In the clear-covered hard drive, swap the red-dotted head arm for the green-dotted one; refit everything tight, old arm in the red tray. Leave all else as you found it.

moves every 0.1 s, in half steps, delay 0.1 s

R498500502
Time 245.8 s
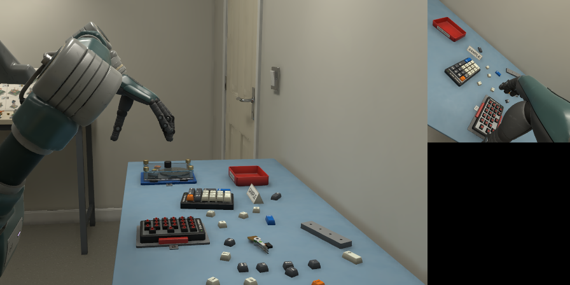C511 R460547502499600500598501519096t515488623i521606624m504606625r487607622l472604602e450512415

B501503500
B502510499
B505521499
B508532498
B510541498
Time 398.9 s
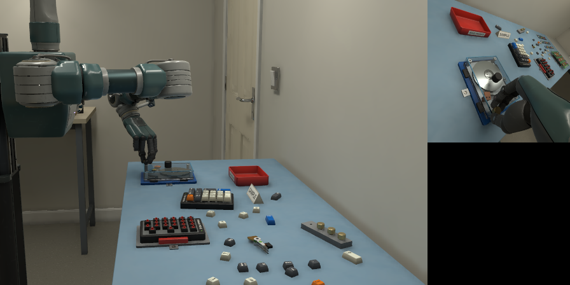C511 R446586607500600500576500435006t514535624i524555625m506558625r490542556l478542551e473520558

R498500498500398500500
R498500498500398500500
R500500498500400500500
R500500498500400500500
R500500498500398500500e540576369
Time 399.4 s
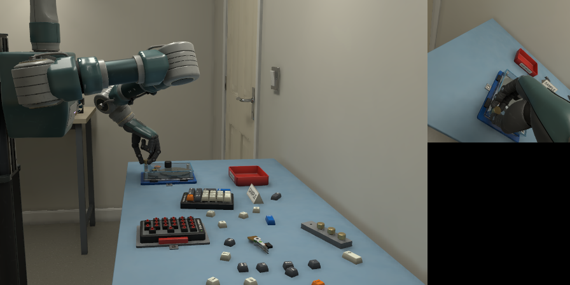C511 R446586607500600500594500533007t515535625i524556624m506557625r490542556l478542551e479505542

R500500498500400500500t500515495m500494498r500501500
R502500498502408502500
R500500502502418500500e506536403
R500500502502440500500e504548423
R502500500502460500500
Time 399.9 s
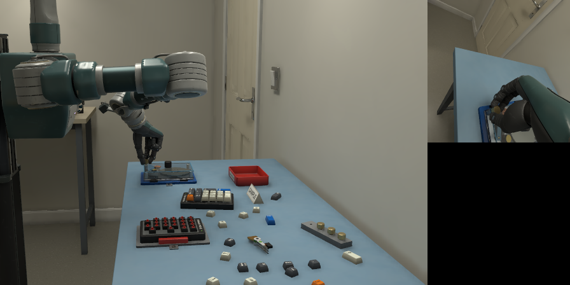C511 R447586606500600500538500592006t516535625i524557624m506557625r490543556l478542551e483520514

R499500504500480500500
hold
R502500502
hold
Rt499511496i499496499m500495497
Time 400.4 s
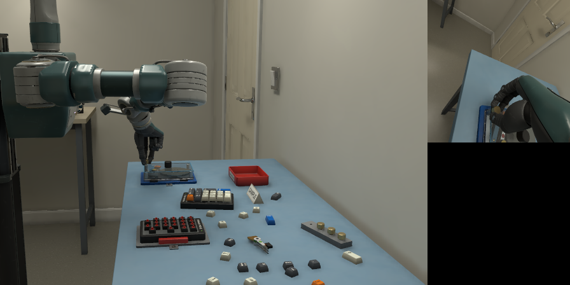C511 R447586606501600500525500597007t516536624i524557625m506558625r490543556l478542551e483519512

Rt499504499i500499500m500498499
R500500502500506502500t500499500i500501500m500501500
R500498502500512502500t500499500i500501500m500501500
R499498504500520500500t500498500i500502500m500502500
R497498503500538500500t500498500i500502500m500503500
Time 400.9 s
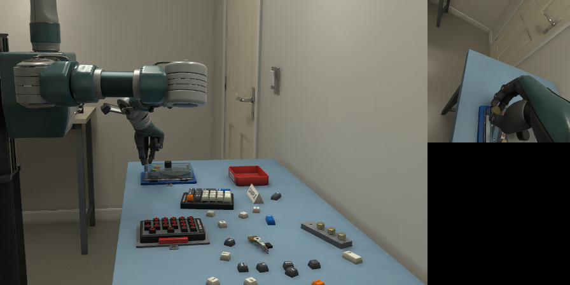C511 R447585606500600500531500595010t516533625i524559625m506559625r490543556l478542551e483519513

R498500502500558500500t499495500i500506500m500506500r500499501l500499501
R498500502500582500500t499495499r500499502
R497500503500600500500t499497499i499503500r500498506l500498503
R497500503500606498500i499501500r500499504l501498506
R497500503498608498500r500499507l501499504
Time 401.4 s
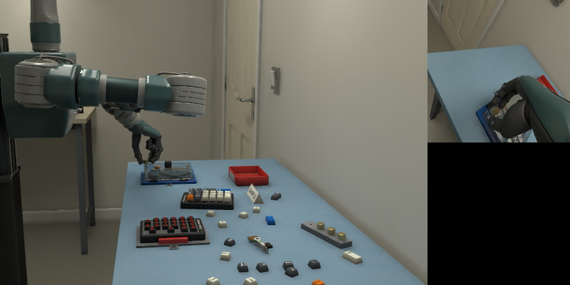C511 R447585607499600501585500553021t515528624i524564625m506565625r490541560l478541553e482527528

R498500502498608500500e471512600
R498500502498608500500r500499504l500500502e471448598
R500500502498610498500r500500502e474420584
R500500502500610498500e474438566
R498498500500610500500l501500501e478468544
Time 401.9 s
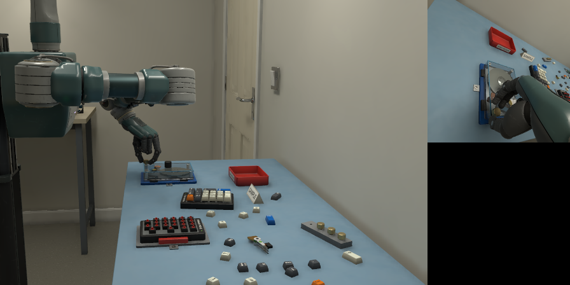C511 R447585607501600501590500457021t515528624i523564625m506565625r490540566l478540558e475524554

R498498500500608500500e486490528
R500500500500608500500e493506513
R500500500502608500500l500499501
R498498500502606500500
R498500498502606500500
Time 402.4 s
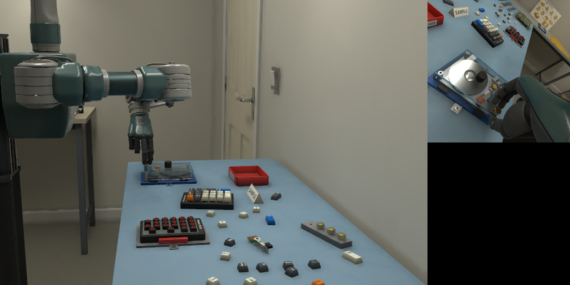C511 R447585607500600500501500400021t515528624i523564625m506565625r490541566l478539559e473524559

R498500498502608500500
R498500498500608500500
R498500498500606500500
R498500498502606498500
R498500498502608498500
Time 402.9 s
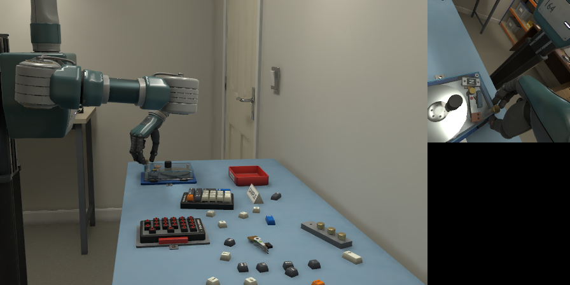C511 R447585607500600500422500438021t515528624i523564625m506565625r490541566l478539560e477529549

R498500498502608500500
R497500497502608500500
R497500497502606500500
R497502497502606498500
R496502499502604498500
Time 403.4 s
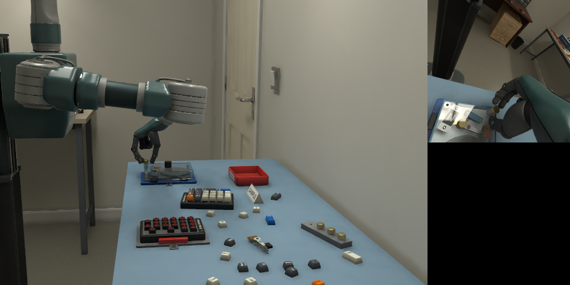C511 R447585606500600499409500542021t515528624i523564625m506565625r490541566l478539560e483530519

R494502499502584500500e500482434
R494502501502560500500
R496502501502532500500
R498500502
Rt500501501
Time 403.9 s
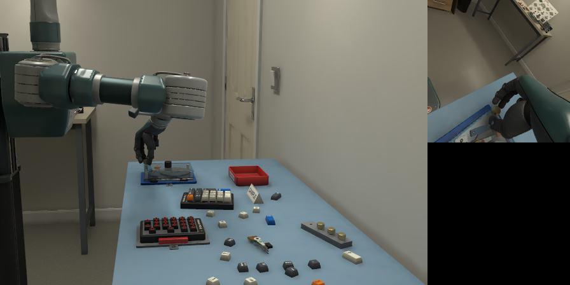C511 R447586606499600500439499579021t515528624i523564625m506565625r490541566l478539560e483526510

R498500502500500498500
hold
hold
R498502502500498500500t500504500i500499501m500497500
R498502502498496500500t500506499i500497500m500495500
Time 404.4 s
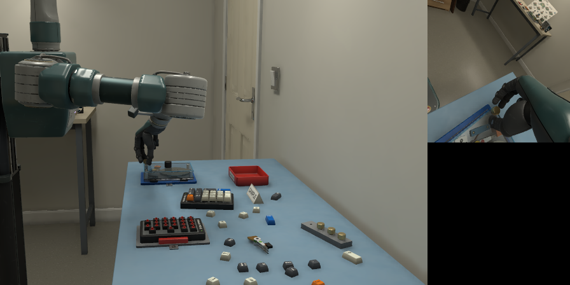C511 R447585606500600501439500579020t515529625i523564625m506565625r490541566l478539560e483526509

R498502502498494500500t500507499i500496500
R497502503500492500500t500506500i500494500m500495500
R498502502500486500500t500504500m500495500
R498502502500476500500t500499500i500495500m500495500
R499502504500458500500t500503499i500498499m500499499
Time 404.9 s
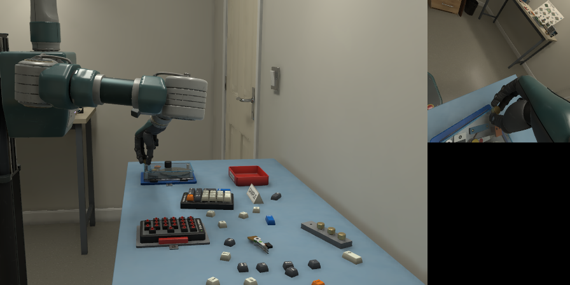C511 R447585606500600500432500573009t516534625i524559626m506559626r490541566l478539560e483527511

R500502502500440500500t500509497i499496498m500497498r500500499l501501499
R500502502498420500500t500515495i499495498m500496497r500500497l501501497
R500502502498404500500t499516495i499493498m500494498
R497502503500398500500t499514495i499492497m500494497r500500497
R497502503500398500500r500500497l501500498
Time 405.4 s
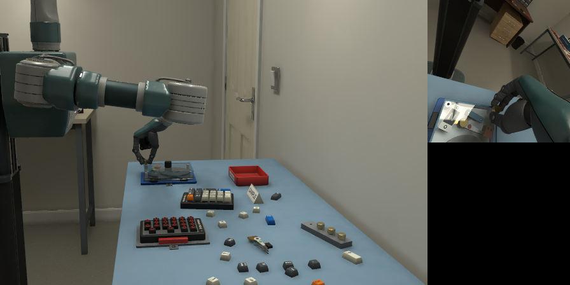C511 R447586606500600500401500513007t517536624i524559626m506558625r490541563l479540557e482531524

R498502502498398500500l501500498
R500500502498398500500
R500500502498398500500i498493498r500500497l500500498
R500500502498398498500
R500500502498398498500
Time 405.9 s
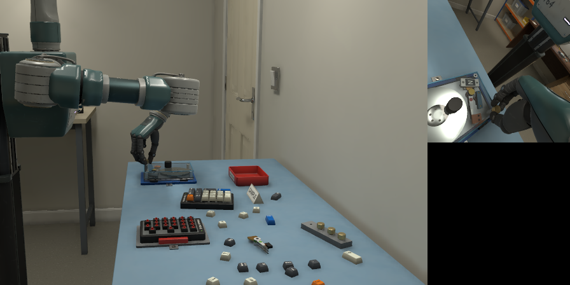C511 R447586607500600501439500421007t516537624i524559625m506559625r490540559l479540554e476528551

R500500500498398498500t499512496m500493497r500501497l500501498
R500500500498398498500
R500500500500398498500
R500500500500398500500
R500500498498398500500t501513496m499492497r500501499l500501499e496474507
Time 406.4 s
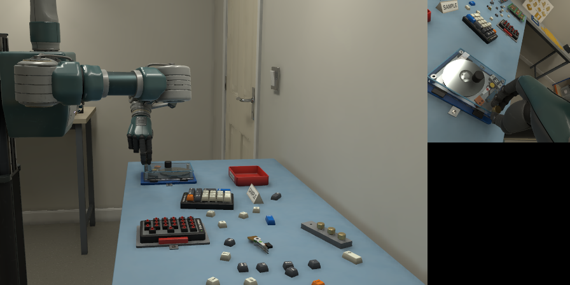C511 R446586607500600500529501404007t514536624i524557625m506559625r490541557l478541552e472521560

R500500498498398500500e505492495
R500500498500400500500e512504480
R500500498500400500500
R500502498500398500500
R500502500500398500500
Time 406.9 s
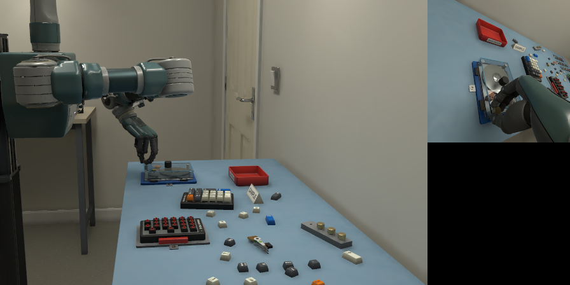C511 R446586607500600499595500468007t514535624i523556625m505557625r490542556l478542551e474516555

R500500500502398500500
R500500498502398500500
R500502498500398500500t502515495i499497499m501495498r499501500
R500500500500398500500e540574371
R500500500500400502500e537654342
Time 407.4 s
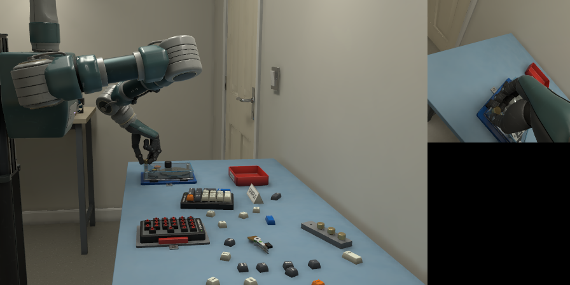C511 R446585607501600499586500551007t515534625i523556625m506557625r490542556l478542551e478505542

R500502498502408502500
R500502500502418500500
R500500502502438500500i499494498
R500500502502460500500
R499500504502480502500
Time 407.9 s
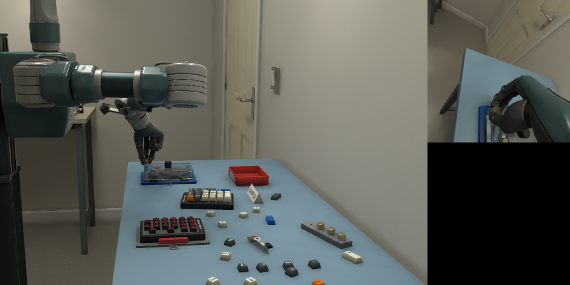C511 R447586606501600500531500595007t517535624i524558625m506557625r490543556l478542551e483520514

hold
hold
R498500502500500500500
hold
Rt498515495
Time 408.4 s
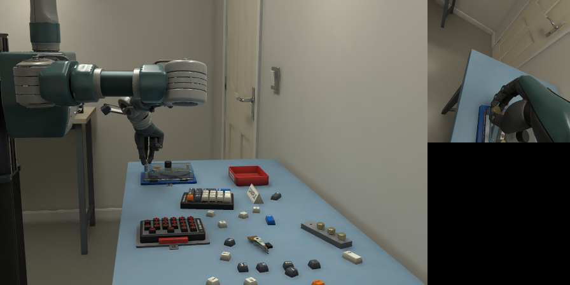C511 R447586606501600500525500597007t517535624i524558625m506557625r490543556l478542551e483519512

hold
R498500502500500500500
hold
hold
hold
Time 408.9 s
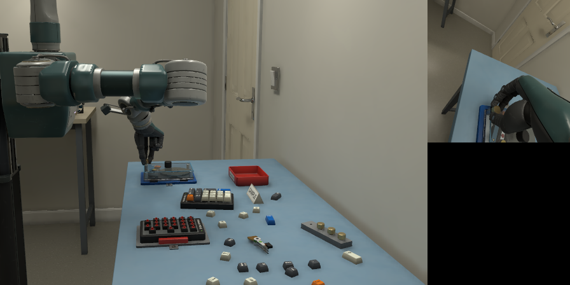C511 R447586606501600500525500597007t516535624i524558625m506558625r490543556l478542551e483518512

Rt499513495
R500500502500504500500t499506498i499497499m500497499
R499500504502506502500t500499500i500501500m500501500
R499498504502510500500
R500498502500518500500t500499500i500502500m500502500
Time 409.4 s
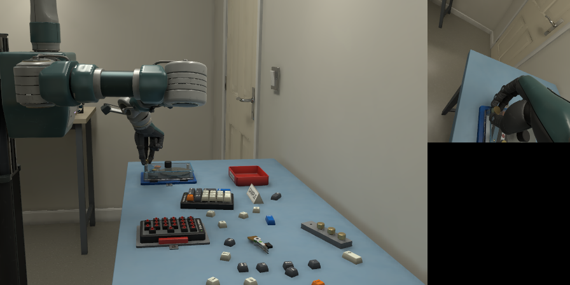C511 R447585606500600501528499596010t516533625i524558625m506558625r490543556l478542551e483519512

R498500502498538500500t500499500i500502500m500503500
R498500502500558500500t500498500i500504500m500504500
R496500501500580500500t499496500i500505500m500505500r500499504l500499501
R498500502500598500500l501498505
R497500503498608498500r501497504l500499504
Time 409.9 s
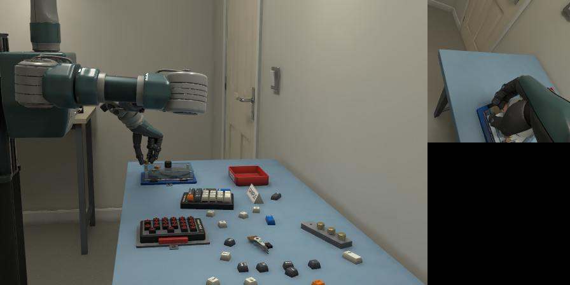C511 R447585606499600501572500569018t516530625i524563625m507563625r490542558l478541552e483525522

R497500503498608498500r500499505l500499503
R497500503498608498500t499500500r500499505l501498503e470512602
R498500502498608500500l501498503e474450595
R498500502498608500500e474418584
R500500500500610498500r500500502e474436566
